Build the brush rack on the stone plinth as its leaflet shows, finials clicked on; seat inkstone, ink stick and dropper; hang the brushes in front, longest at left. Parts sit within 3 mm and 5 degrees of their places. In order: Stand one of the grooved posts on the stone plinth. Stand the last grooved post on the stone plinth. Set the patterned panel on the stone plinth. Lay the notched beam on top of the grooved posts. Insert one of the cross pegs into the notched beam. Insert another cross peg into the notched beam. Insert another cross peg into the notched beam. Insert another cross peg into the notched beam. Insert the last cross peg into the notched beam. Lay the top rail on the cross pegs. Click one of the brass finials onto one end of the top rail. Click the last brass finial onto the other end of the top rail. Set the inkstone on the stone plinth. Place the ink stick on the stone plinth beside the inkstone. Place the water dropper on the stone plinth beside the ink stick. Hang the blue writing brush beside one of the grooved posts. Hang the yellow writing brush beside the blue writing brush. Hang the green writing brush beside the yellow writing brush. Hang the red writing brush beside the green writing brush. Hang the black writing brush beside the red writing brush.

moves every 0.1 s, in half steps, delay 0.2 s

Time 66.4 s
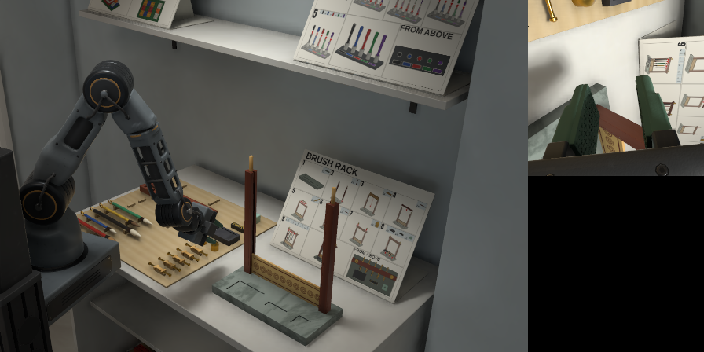C525 R472712617543567560538426555035e419601583

R456510601470506513500
R458510601471506512500
R458510601473506512500
R460512601475506512500
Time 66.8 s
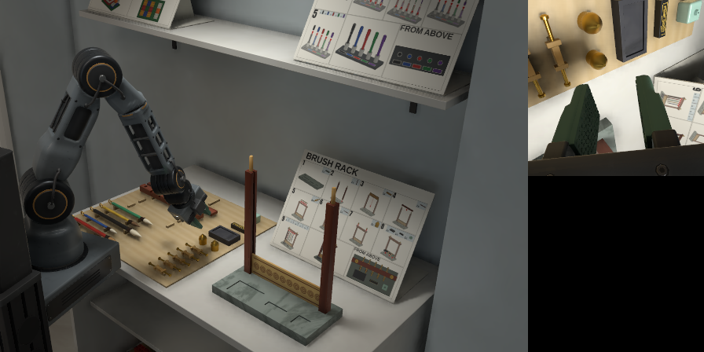C525 R462714638537583542548444568035e410598597

R456514600477508509500
R454514598477508509500
R452514596477508507500
R450516596477506507500
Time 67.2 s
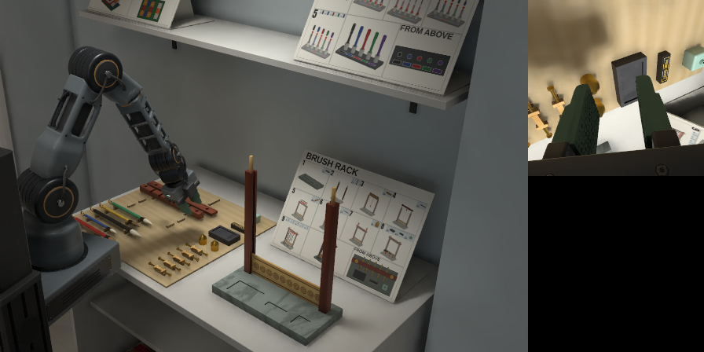C525 R454716660532591524556461573035e405600611

R450516596477506509500
R450518596475508510500
R452520596475506510500
R456522596477506511500
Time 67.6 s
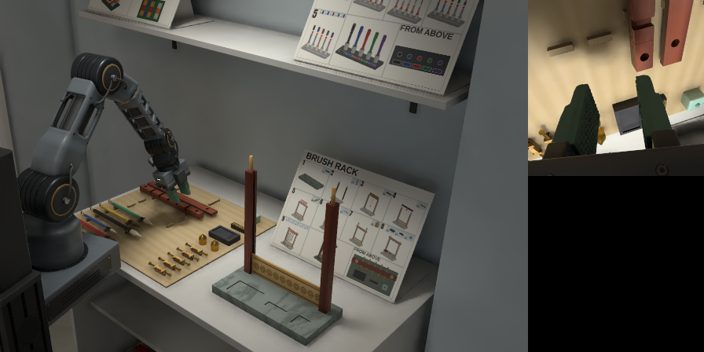C525 R443719681527596506562478575035e402608626

R465526590482504513500
R475534578484504513500
R487538548491502507500
R497536519
